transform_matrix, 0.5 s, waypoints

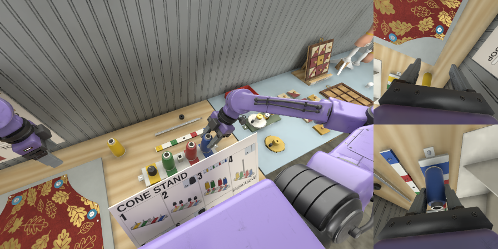R 368 -243 89, 0 47 -88, -100 0 0, 44. L 500 277 172, 0 0 -100, 97 25 0, 72. Base. Head -25 54. Camera 117 -31 636, 53 -25 -81, -42 -91 0
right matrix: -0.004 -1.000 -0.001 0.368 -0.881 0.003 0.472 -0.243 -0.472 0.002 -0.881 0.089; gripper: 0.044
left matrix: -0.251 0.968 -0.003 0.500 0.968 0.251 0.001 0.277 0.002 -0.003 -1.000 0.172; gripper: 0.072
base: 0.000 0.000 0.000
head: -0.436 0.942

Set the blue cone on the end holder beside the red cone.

right matrix: -0.004 -1.000 0.001 0.368 -0.881 0.004 0.472 -0.243 -0.472 0.001 -0.882 0.078; gripper: 0.034
left matrix: -0.251 0.968 -0.003 0.500 0.968 0.251 0.001 0.277 0.001 -0.003 -1.000 0.172
